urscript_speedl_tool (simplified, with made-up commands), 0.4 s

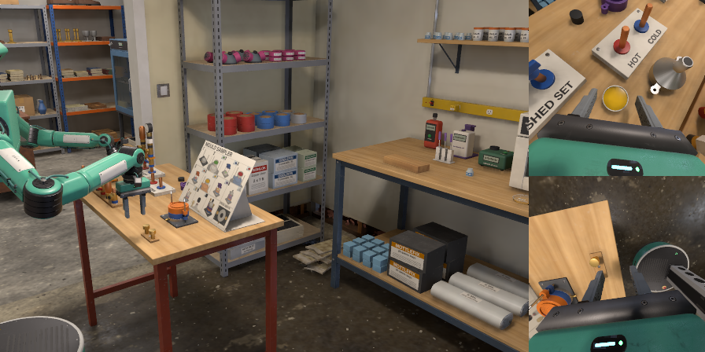R -466 661 1647, -2 100 0, -81 -1 -59, 48. L -676 741 2361, 58 77 -25, -40 0 -91, 72. Base. Camera 788, 0 30 95, 100 0 0

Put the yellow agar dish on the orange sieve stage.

right: speedl(in_tool([0.000, 0.000, 0.000, 0.00, 0.00, 0.00]), a=5)
right: rq_move(144)
left: speedl(in_tool([-0.022, 0.001, 0.054, 0.00, 0.00, -0.01]), a=5)
left: rq_move(89)
set_base([0.000, 0.000, 0.000])
